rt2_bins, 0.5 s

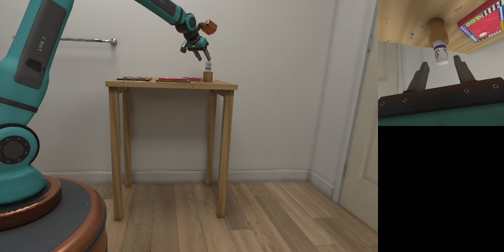R 898 -397 928, 65 -31 -69, 43 90 0, 52. Camera -444 -681 869, 94 25 -23, 27 -96 3

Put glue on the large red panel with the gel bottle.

0 143 121 111 128 128 128 134
